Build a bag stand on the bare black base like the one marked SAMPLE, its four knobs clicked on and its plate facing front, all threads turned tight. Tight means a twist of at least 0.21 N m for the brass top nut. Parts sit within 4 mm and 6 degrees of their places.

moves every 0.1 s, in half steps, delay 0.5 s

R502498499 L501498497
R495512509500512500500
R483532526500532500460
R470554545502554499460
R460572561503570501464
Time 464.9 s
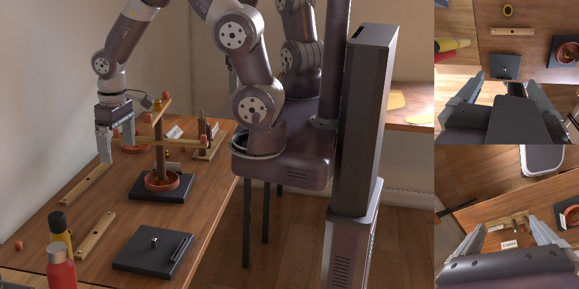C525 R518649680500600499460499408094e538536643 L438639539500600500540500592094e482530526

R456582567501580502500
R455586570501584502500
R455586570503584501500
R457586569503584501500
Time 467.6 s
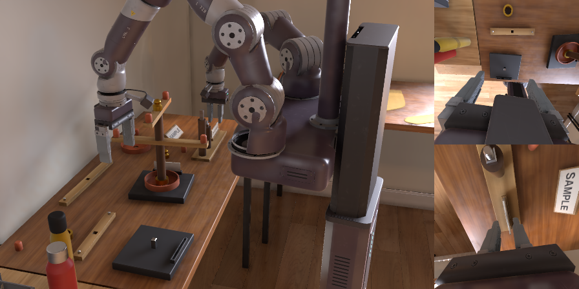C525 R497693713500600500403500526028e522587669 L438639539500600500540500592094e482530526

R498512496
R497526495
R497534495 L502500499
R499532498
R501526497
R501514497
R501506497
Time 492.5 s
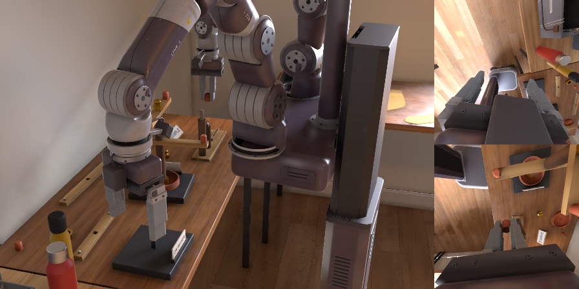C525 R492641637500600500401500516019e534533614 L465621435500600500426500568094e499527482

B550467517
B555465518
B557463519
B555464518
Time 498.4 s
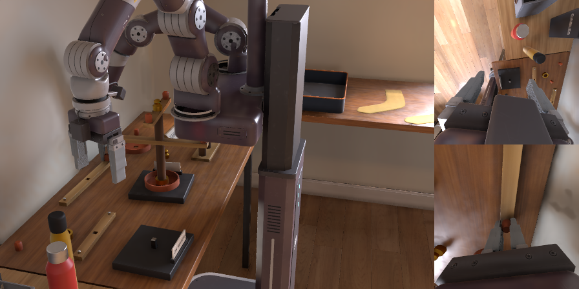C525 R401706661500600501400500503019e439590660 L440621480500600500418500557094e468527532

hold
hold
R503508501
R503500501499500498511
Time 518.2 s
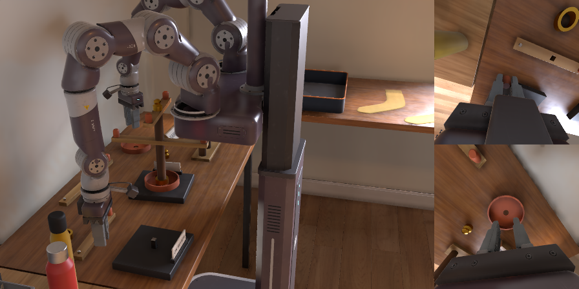C525 R421688693500600500432500574030e452570681 L425693522500600500507500600019e431567525

B474481426
B473481424
B474482425
B476483430
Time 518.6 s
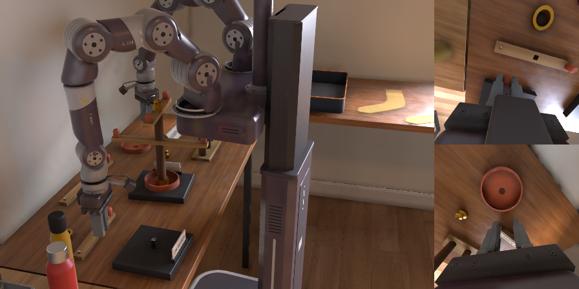C525 R437688706500600500441500581030e464569688 L423693535500600500518500598019e429566535

B479485440
B483487450
B488491463
B493495478
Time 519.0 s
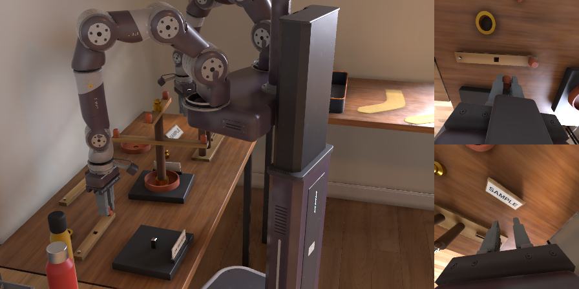C525 R473688723500600500460500591030e494569700 L422693560500600500538500592019e428567558

hold
hold
hold
hold
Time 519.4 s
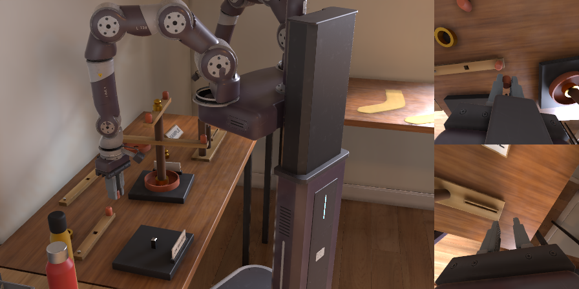C525 R502688732500600500475500597030e521570706 L425693579500600500553500585019e431567578

hold
L495498473
L482502446500498500500
Re499500501 L471506416500496500500e509514435
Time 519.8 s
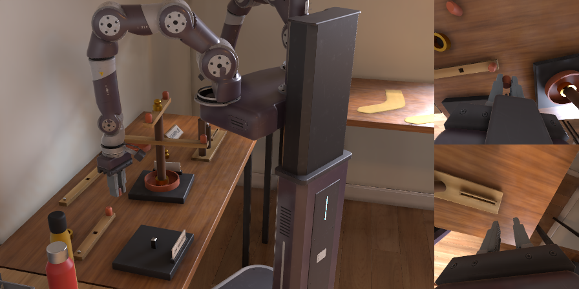C525 R506688732500600500478500597030e527570706 L425693582500600500555500583019e432567582

L462506400500494500500
L462504391501494501500
L463504390499494501500
L463508390499494501500
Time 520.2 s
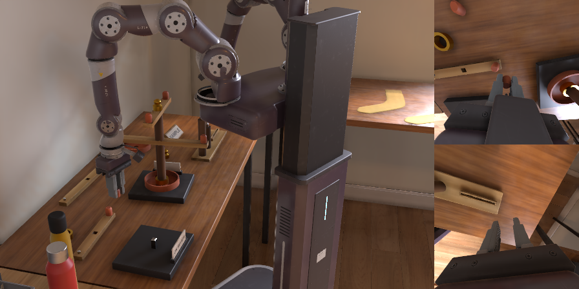C525 R506688733500600500478500597030e527570706 L425693578500600500555500583019e432567580

L463510392
L468512399499496501500
L472516412499496501500
L480518436497496500500
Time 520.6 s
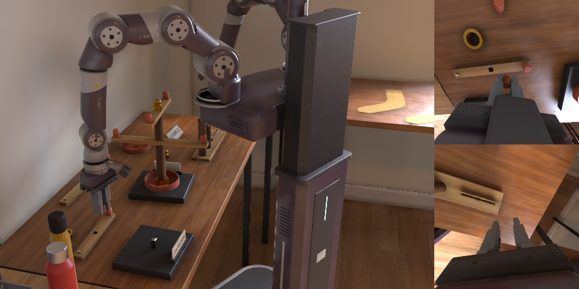C525 R506688732500600500478500597030e527569706 L417695558500600501552499585019e434570566

L487516458
L492508479
L498502493
hold
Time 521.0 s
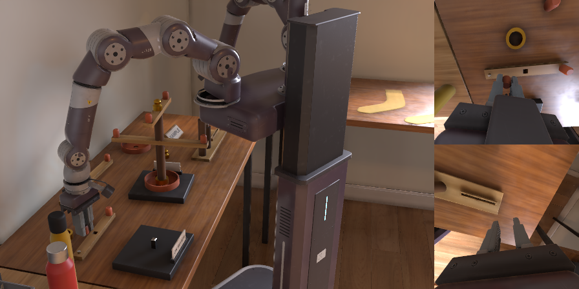C525 R506688732500600500478500597030e527570706 L409698537500600501549499587019e436577553

hold
hold
hold
hold
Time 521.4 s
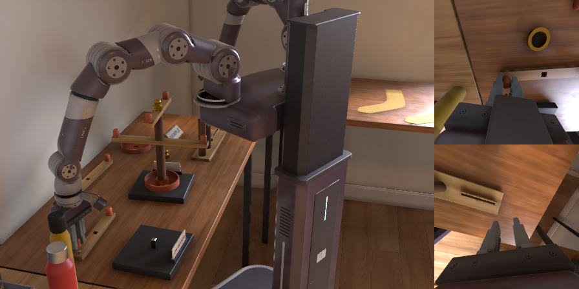C525 R506688732500600500478500597030e527570706 L407701529500600500548500588019e436583548

L504500498
L507502498501500501500
L510504495
L510506495
L507506495
L504506498
L503506500
L501508501
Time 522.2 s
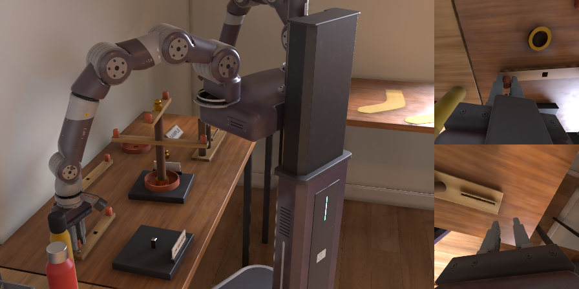C525 R506688732500600500478500597030e527570706 L407702529500600500548500588019e436584548

L501510501
L503512500
L501510499
L503510500499500501500
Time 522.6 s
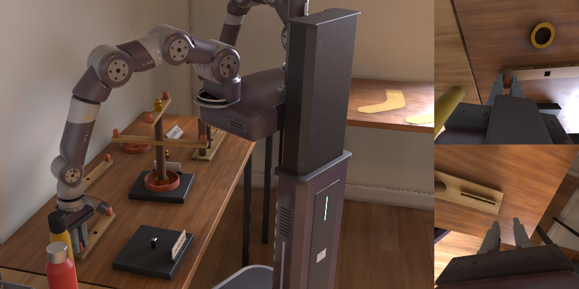C525 R506688732500600500478500597030e527570706 L408703528500600501548500588019e437585547

L503514500
L503520500
L503522500
hold
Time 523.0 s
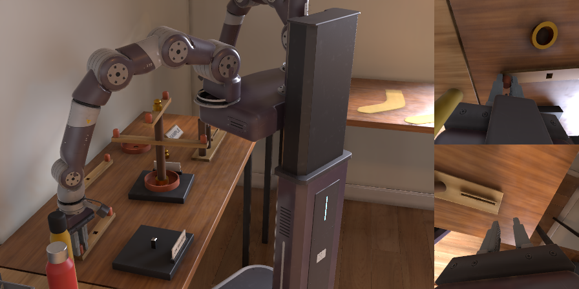C525 R506688732500600500478500597030e527570706 L408706528500600501548499588019e436587547

hold
hold
L503510500
L503500500500500500511
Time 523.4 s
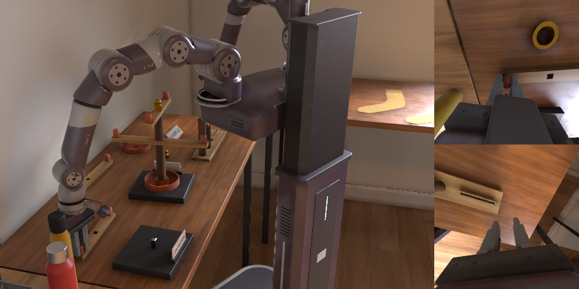C525 R506689733500600500478500597030e527570706 L408706528499600500548500588019e436588547

L503498500
hold
hold
hold
hold
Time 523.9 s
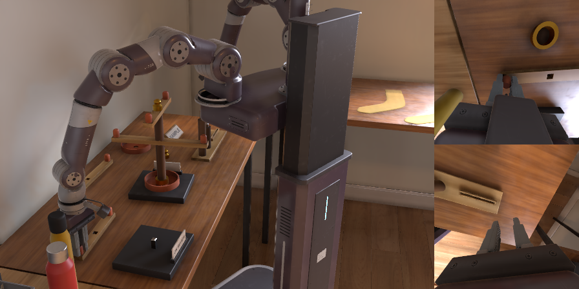C525 R506689733500600500478500597030e527570706 L408706528499600500548501588019e436588547

hold
L500476500
L499448504501500501514
L489414520501498501500
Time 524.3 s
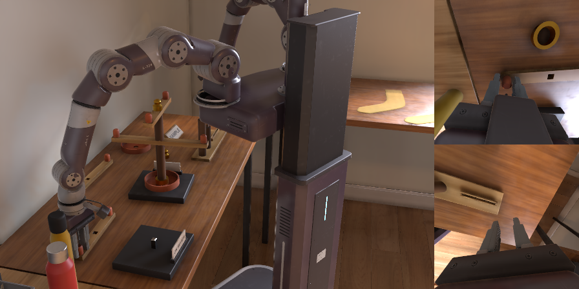C525 R506688732500600500478500597030e527570706 L408706528499600500548500588030e436588547

L478402545501496499500
L458430575500494497500
L442476601501492499500
L434514613501492499500
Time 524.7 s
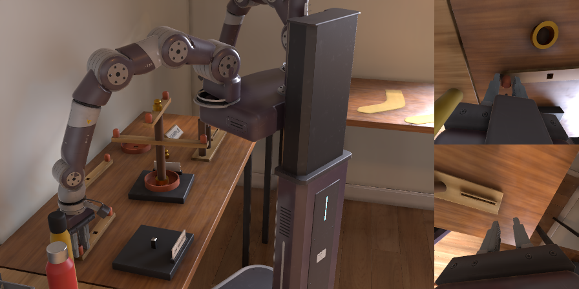C525 R506688732500600500478500597030e527570706 L408705528499600500548500588030e437586547

L434534613500494500500
L442542604500494500500
L453544590501494501500
L464540565
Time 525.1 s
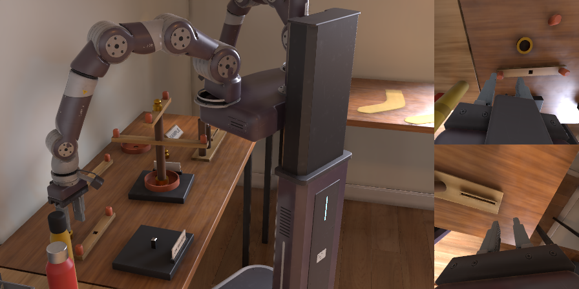C525 R506688732500600500478500597030e527570706 L403688537499600500546500589044e436572554

L478534542501498501500
L489518520501498501500
L499506507
hold
